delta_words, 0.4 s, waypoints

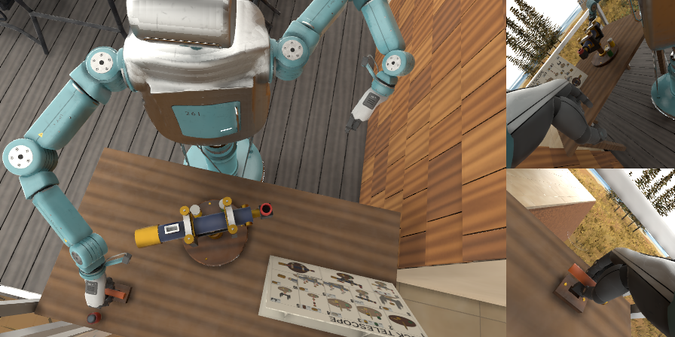R -411 1043 -25, 0 100 0, -21 0 -98, 7, tips 15 35 124, 23 57 125, 5 57 125. L 344 898 489, 0 100 0, 56 0 83, 33, tips 15 -14 124, 15 -80 125, 6 -44 74. Base. Camera 1122, 2 94 34, 100 -2 0

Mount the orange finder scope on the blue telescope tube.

R right 78 up 111 away 64 ccw 10 close 7t502519493i499490496m500490495 L right 0 open 1t500500500i500500500m500500500
